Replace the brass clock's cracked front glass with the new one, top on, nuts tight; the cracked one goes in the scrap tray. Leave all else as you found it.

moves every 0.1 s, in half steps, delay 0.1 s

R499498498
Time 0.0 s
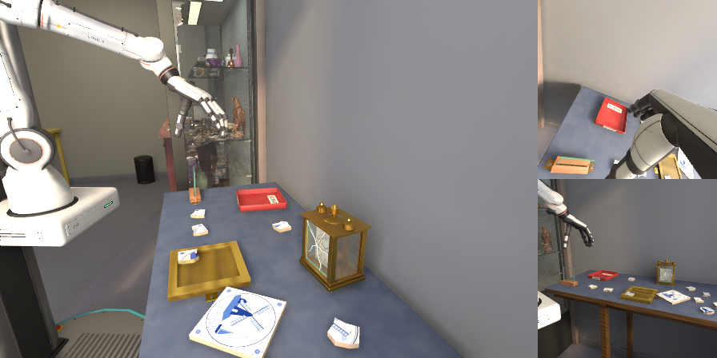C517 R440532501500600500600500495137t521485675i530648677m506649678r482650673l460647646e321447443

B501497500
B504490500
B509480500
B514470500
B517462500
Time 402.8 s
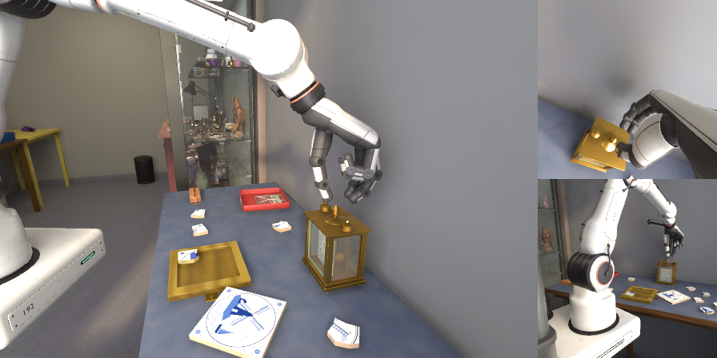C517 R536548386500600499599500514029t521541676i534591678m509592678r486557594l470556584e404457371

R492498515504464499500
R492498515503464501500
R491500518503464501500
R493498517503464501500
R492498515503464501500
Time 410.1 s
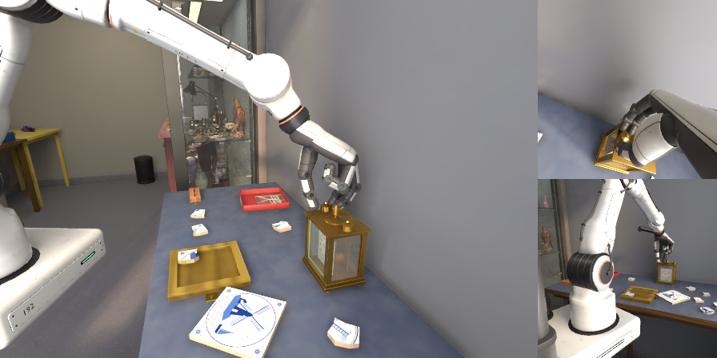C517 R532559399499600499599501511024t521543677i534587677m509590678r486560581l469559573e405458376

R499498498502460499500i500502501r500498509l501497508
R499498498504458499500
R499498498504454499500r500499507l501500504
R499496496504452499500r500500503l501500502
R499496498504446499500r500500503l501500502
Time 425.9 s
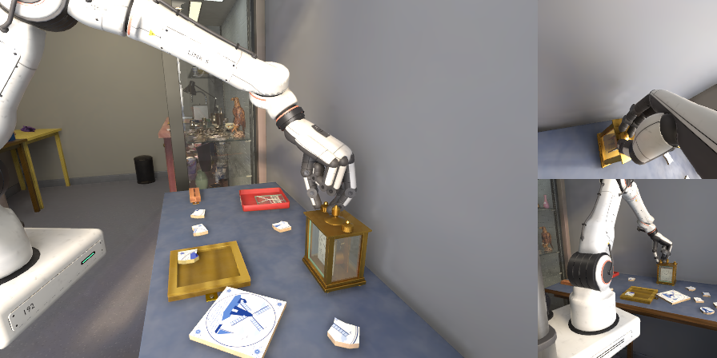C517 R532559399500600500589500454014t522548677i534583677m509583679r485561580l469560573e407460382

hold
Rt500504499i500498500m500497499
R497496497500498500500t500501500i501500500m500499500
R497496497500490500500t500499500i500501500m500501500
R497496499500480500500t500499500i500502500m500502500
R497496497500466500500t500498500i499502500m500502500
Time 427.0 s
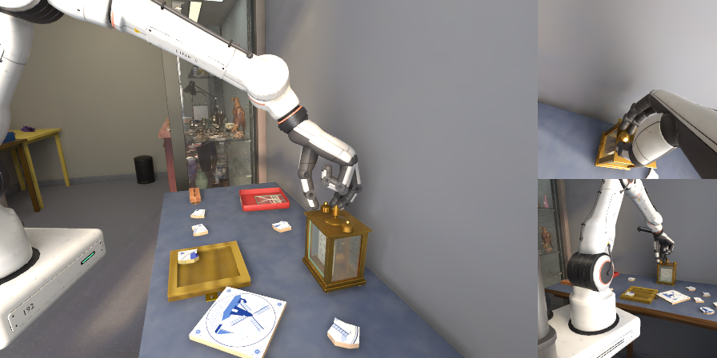C517 R532559399499600499600501501027t522543677i534590678m509591678r486558584l469557576e404458377

R499498496504460499500
R499498496502460499500m500499500r500500503l500500502
R499498498502460499500r500500503
R497498499503458501500r500500503l500500502
R497498497503454501500r500500503l501500502
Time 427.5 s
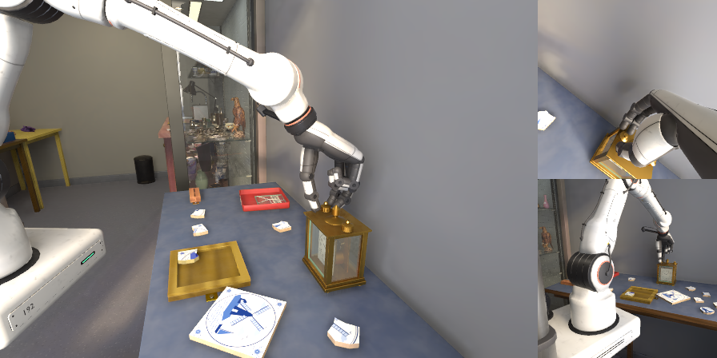C517 R532559398500600498591501542026t522543677i534590678m509590678r486557591l469556582e407459372

R499498498504450501500l501500502
R499498498504444501500r500500502l501500502
R497500499503438501500l501499502
R497500499503442501500
R497500499503448501500
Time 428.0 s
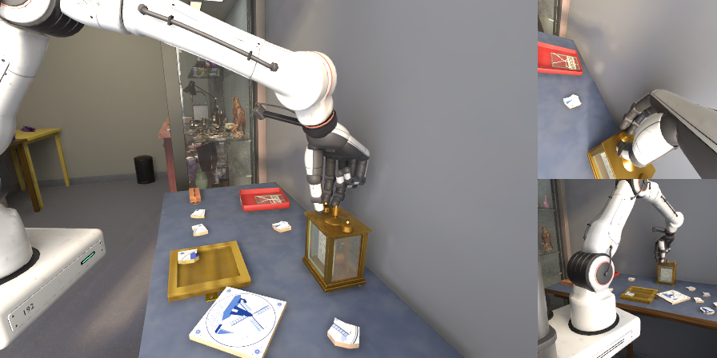C517 R532559398501600499557501582026t522543677i534590678m509590678r486557594l470555585e418466368

R497500499503460503500
R497500499503472503500
R497500499503486501500
R497500499501496502500
hold
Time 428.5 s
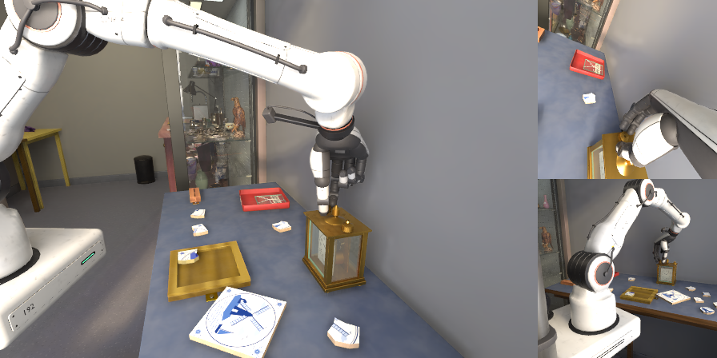C517 R532559398501600500537500593026t522543677i534590678m509590678r486557594l470555585e424472367

hold
R497498499500502500500t500504500i500497500m500496500
Rt500506500i500495500m500495500
R497498499500502500500i500495500m500495500
Rt500505500i500495500m500494500
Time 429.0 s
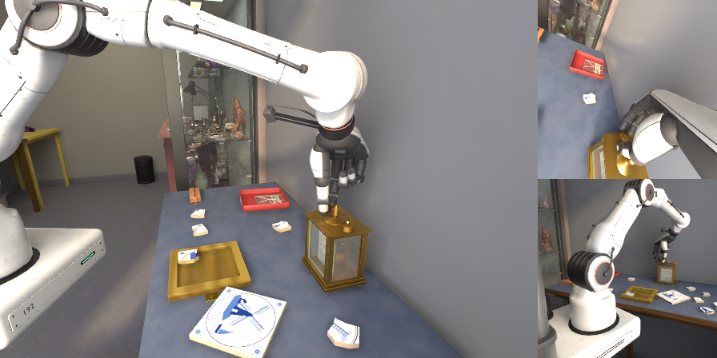C517 R532559398500600500538500593019t522547677i534587678m509586678r486557594l470555585e424472367

R497498499500502500500t500500499i500495500m500499500
R497498499500504500500i500495500
R497498499500514500500t500505498i499499499m500497498r500500499
R497498499500526500500t500510498i499499499m500495498r500500497l500501497
R497498499499540498500t501511498i499498499m500494498r500500496l501500496
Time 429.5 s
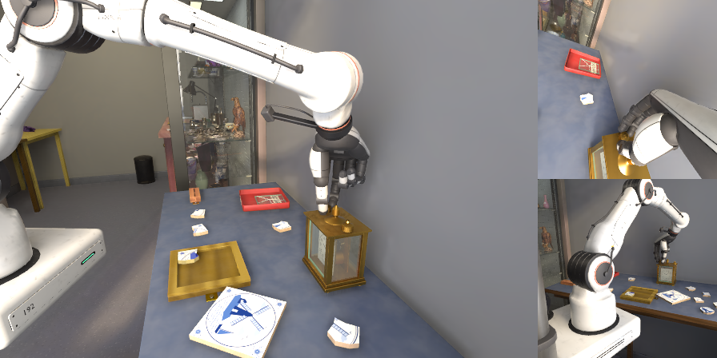C517 R532559398499600500545500589016t521547676i534583678m509585678r486557594l470555585e423471367

R497496499499552498500t501511498r500500496l501501496
R496496501499558498500i499496499m499494498r500500496l501501496
R498498501499562498500t501511497i499495498m499493497r500500496l501501496
R498498501497558499500r500501496
R498498501497548499500r500501496l500501497
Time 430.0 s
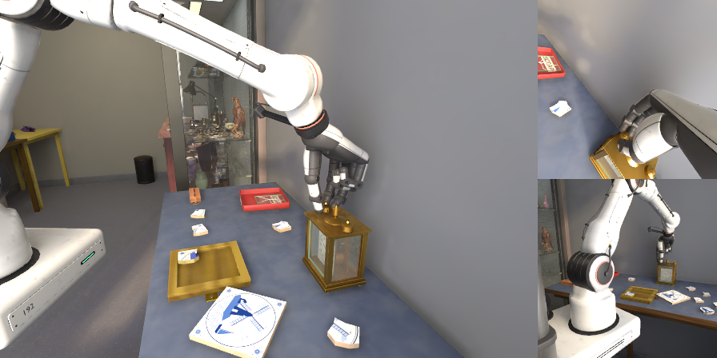C517 R532559398499600501584500555014t521549677i534583678m509584678r486557587l470557578e411462370

R497498499497544499500m500494498r500501496l500501497
R497498499497542499500
R497498499497542499500r500501496l500501497
R497498499497540499500
R497498499497540499500
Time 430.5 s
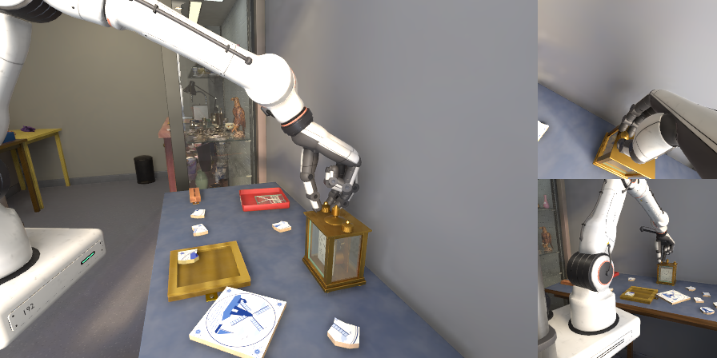C517 R532559399499600501599501513014t522549677i534583678m509584678r486558581l469559573e405458375

R497498499497542499500r499502499l500501499
R497498499498542501500
R499498498498544501500
R499498498498546501500m500493497r500502499
R497496499497544499500
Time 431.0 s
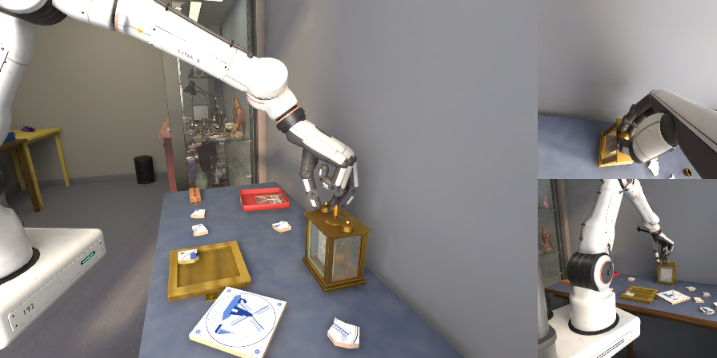C517 R532559399499600501597501476013t522549677i534583678m509584678r486560580l469560572e404458378

R499496498497536499500
R499498498499522498500
R499496498500508500500
R497496497
hold
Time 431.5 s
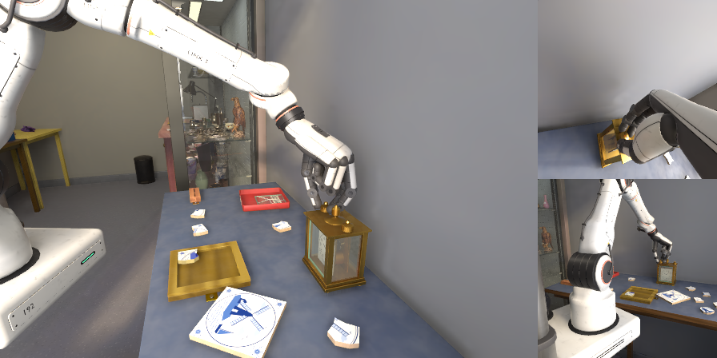C517 R532559399500600500589500455014t522549677i534583678m509584678r486561579l469560572e407460382

hold
Rt500505499i499498500m500497499
R497496499500496500500t499500500i500499500m500499500
R497494499500486500500t500499500i500501500m500501500
R497496497500474500500t500499500i500502500m500502500
R497496497500458500500t500498499m500502499
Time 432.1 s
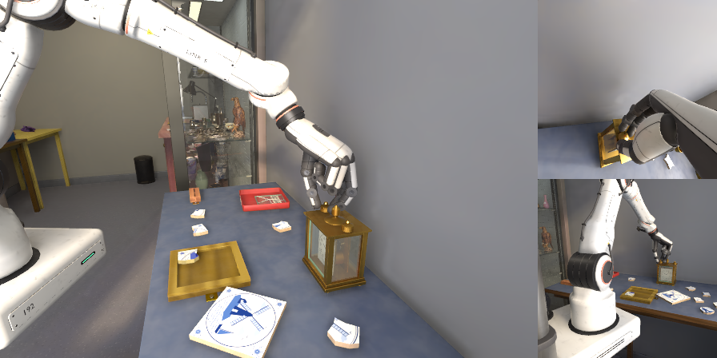C517 R532559399500600499594500465017t522547677i534585678m509586679r486561579l469560572e406459380

R497496497502448499500t500497500i500502500m500503500
R497498497502450499500t500496500i500504500m500504500r500497504l501498504
R499498496502456499500m500503500r500496505l500498504
R499498498504460499500r500497510l501497508
R499498498504460501500t499499500l500499505
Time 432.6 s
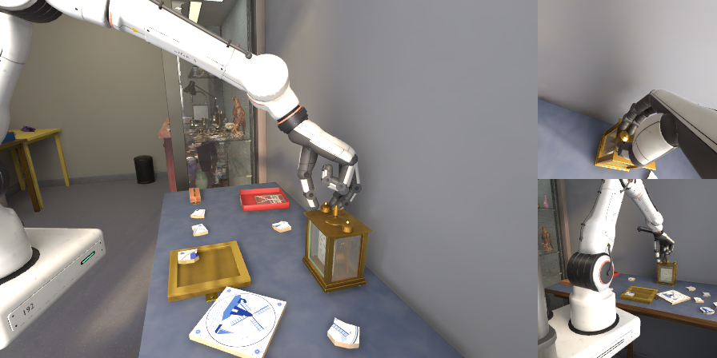C517 R532559399500600499600500505025t522543677i534590678m509590678r486558584l469558576e404458376

R497498497503462501500r500499505l500500505
R497498497502462499500r500500503l500500502
R497496499502458499500r500500503l501500502
R499496498504456501500r500500503l501500502
R499498498504452501500l501500502
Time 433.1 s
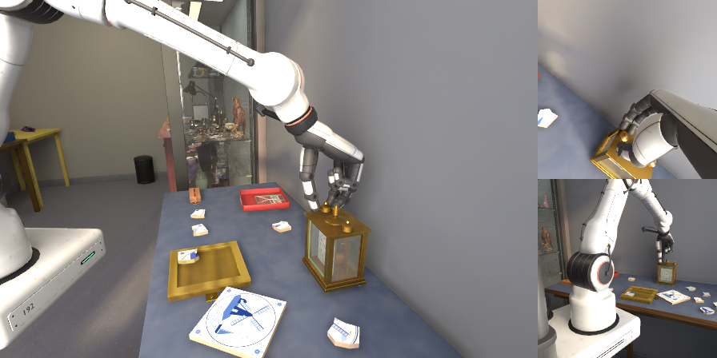C517 R532558399500600499591501542026t521543677i534590678m509590678r486557592l469557582e406459373

R499500498502448499500l500499502
R497498499503440501500
R499498498503438501500l500499501
R499500498504444501500
R497500499503454501500
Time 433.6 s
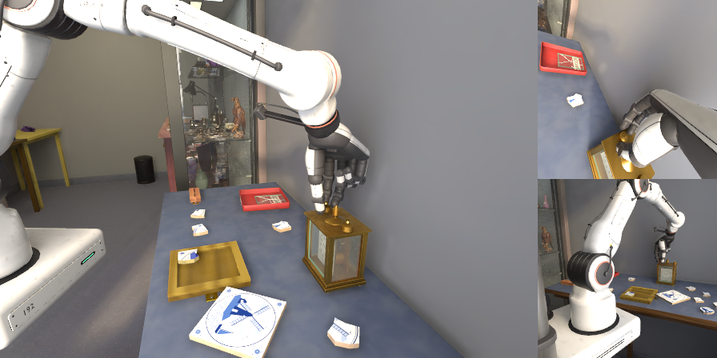C517 R532559398501600499557501582026t521543677i534590678m509590678r486557593l469555585e416465369

R497500499503464501500
R497500499503478503500
hold
hold
R497498499500500500500
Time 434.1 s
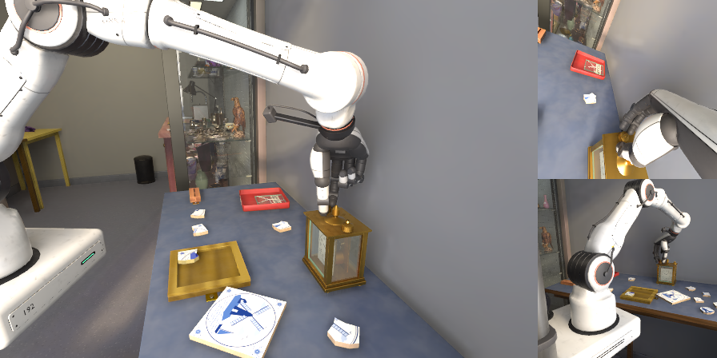C517 R532559398500600500537500593026t521543677i534590678m509590678r486557593l470555585e424472367

hold
Rt500506500i500494500m500494500
R498498501500502500500
Rt500506500i500493500m500494500
R497498499500502500500t500501500i500493500m500499500
Ri500493499m500500499
R497498499500502500500t500504499i499498499m500497499
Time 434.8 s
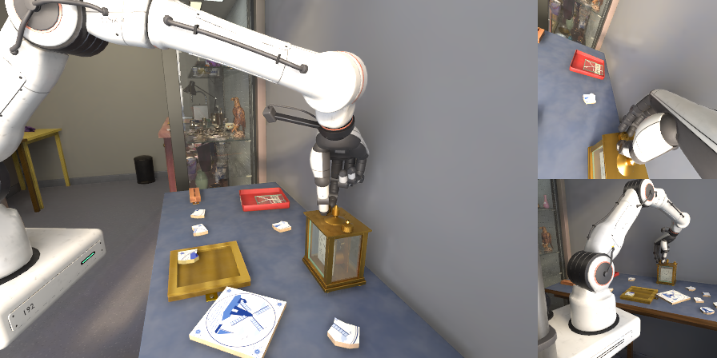C517 R532559398500600500538500593016t521547677i534583679m509585679r486557593l470555585e424472367

R497498499500508500500t501508498i499498498m500495498r500501498l501500498
R497498497500520500500r500500496l501501496
R497498499499534498500t501509498i499497499r500500496
R497498499499546498500t501509498i499496499m499495498r500500496l501501496
R497498499499556498500t501510497i499495499m499494498r500500496l501501497
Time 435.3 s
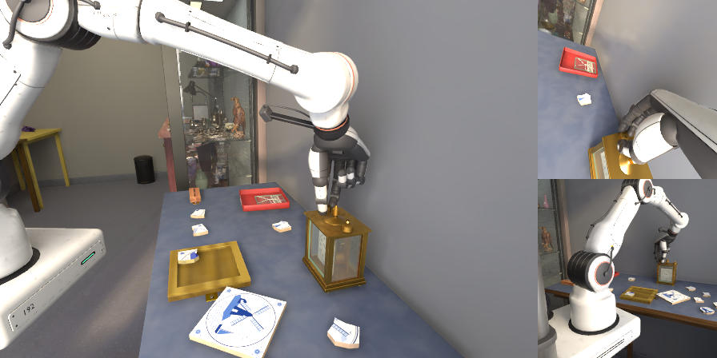C517 R532559398500600500551500586014t521548677i534582678m509585678r486557590l470556581e420468368

R497498499499562498500t501510497i499494498r500500496l501501497
R497498499497560499500t501511497r499501496l500501497
R497498499497552499500r499501496l500500497
R497498499497548499500r500501496l500501497
R497498499497546499500
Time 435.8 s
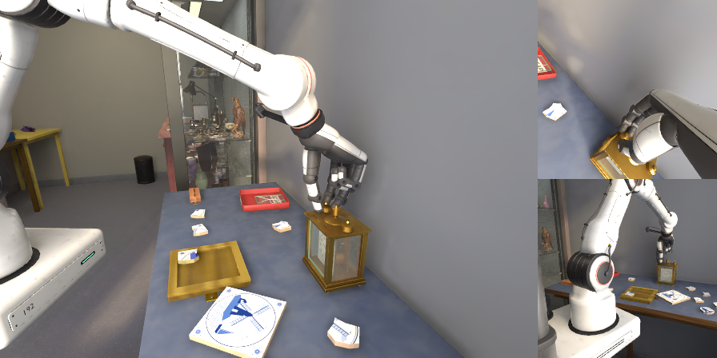C517 R532559399499600500588501548013t521549677i534582678m509585678r486558584l470558576e409460371

R497498499497542499500i498494498r500501497l500501497
R497498499497540499500
R497498499499540498500r499502498l500501498
R497498499500540500500
R497498499498542501500
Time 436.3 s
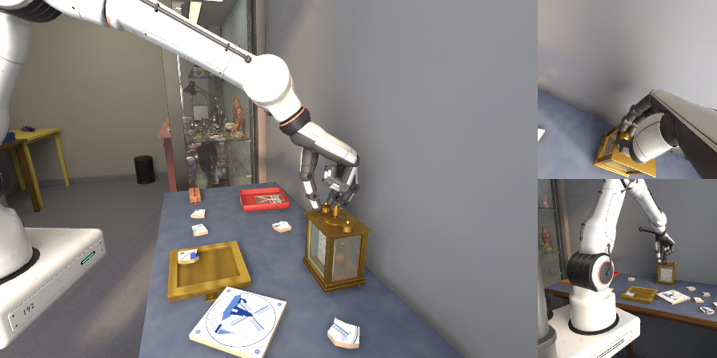C517 R532559399500600501600500509013t521549677i534582678m509584678r486559580l469559573e404458375

R499498498498544501500t501510497r500502499
R497498499497546499500
R497498499497546499500
R499496498498538501500
R499496498498530501500
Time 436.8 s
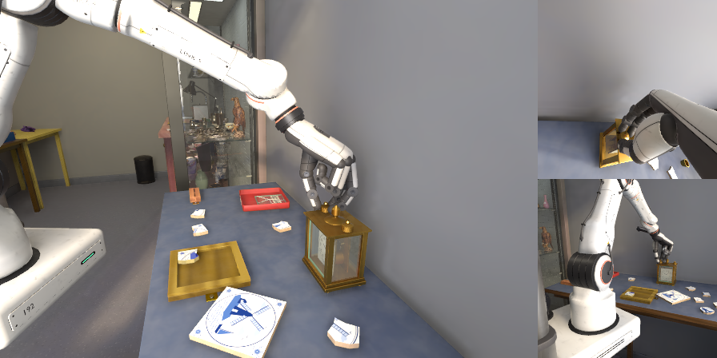C517 R532559399500600501594500465013t521549677i534582678m509584678r486561579l469560572e406459380

R499496496498516501500
hold
hold
Rt501508498i499496499m500496498
R497496497500496500500t500503499i500499499m500499499
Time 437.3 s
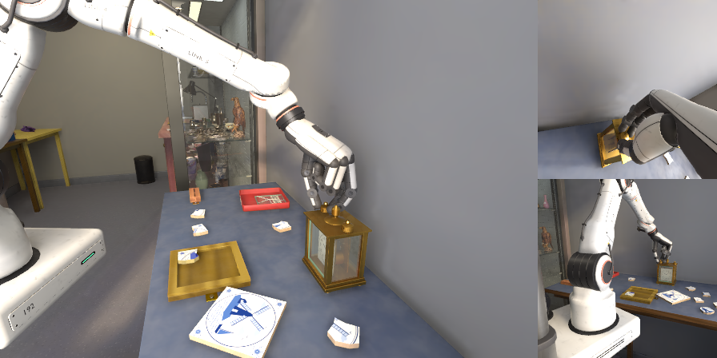C517 R532559399500600500589500455013t521549677i534582678m509584678r486561579l469560572e407460382

R497494497500486500500t500499500i500501500m500501500
R497494497500472500500t500499500i500501500m500501500
R497496497502458499500t500498500i500502500m500502500
R497496499502448499500t500498500i500502500m500502500
R497496499502448499500t500495500i499506500m500505500r500499502l500499502
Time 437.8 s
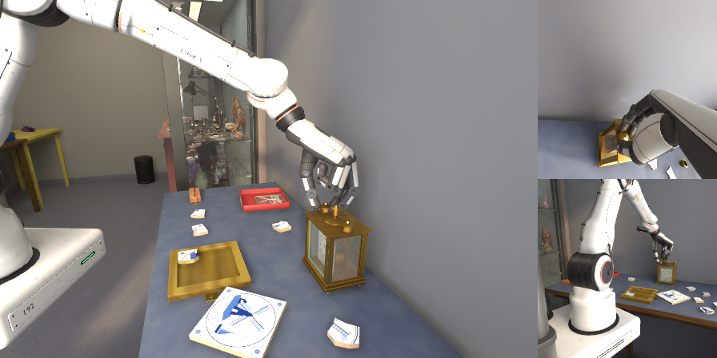C517 R532559399499600499599501483019t521546677i534586678m509587678r486561579l469560572e404458378

R499496498502454499500t500497500
R499496496502458499500m500502500r500497509l501497507
R499498496504460499500i500501500r500498506l501498504
R499496496504458499500i500499500r500496506l501498508
R499496498502458499500r500498505
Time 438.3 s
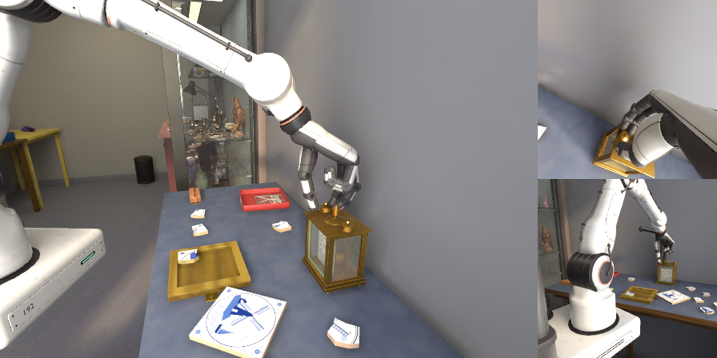C517 R532559399499600499597501523026t521543677i534590678m509590678r486557587l469556579e405458374

R499496498502458499500l501499506
R501498497504454499500r500500503
R501498497504452499500r500501502
R501496496504448499500r500501502
R499496498504440499500
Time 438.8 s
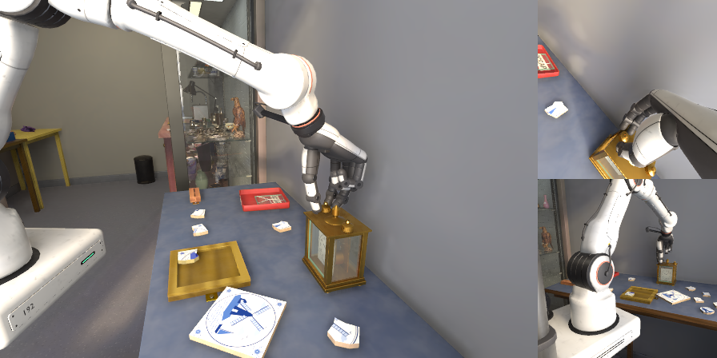C517 R532559399500600499581501558026t521543677i533590678m509590678r486556592l470555585e410461371

R501496496502438499500
R501498497503444501500
R499500498503454501500
R499500498503466501500
R499498498503480501500
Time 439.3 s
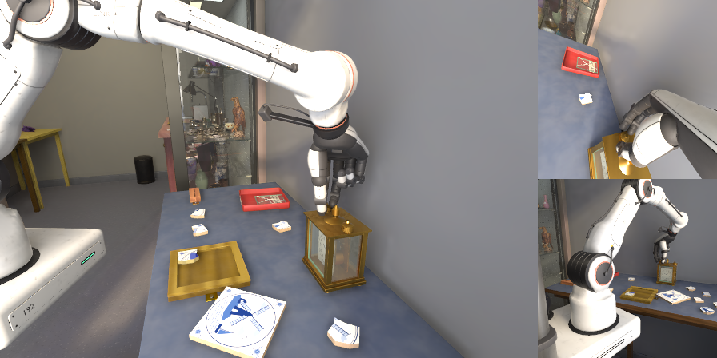C517 R532559399500600499540501591026t521543677i533590678m509590678r486557593l470555585e423471368

R499498498502492499500
hold
hold
Rt500501500i500498500m500499500
Rt500506500i500494500m500494500
R497498499500502500500i500493500
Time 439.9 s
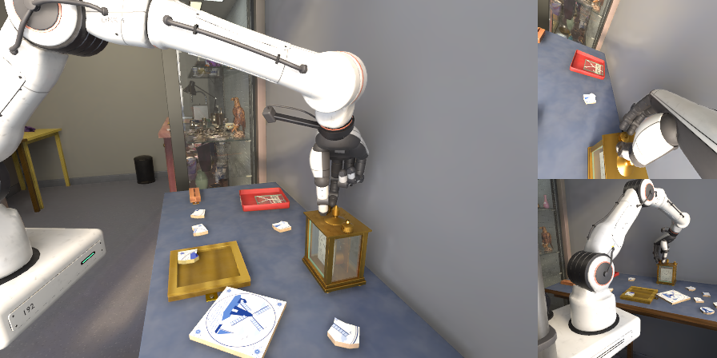C517 R532559398500600500537500593024t521543677i533589679m509589678r486557593l470555585e424472367

Rt500506500i500493500m500494500
R497498499t500500499i500493499m500499499
R499498498500502500500t500504499i500497499m500498499
R499498498500504500500t501508498i499497498m500496498r499501498l500500498
R497498499500514500500t501511497i499497498m500495498r500500496l501500496
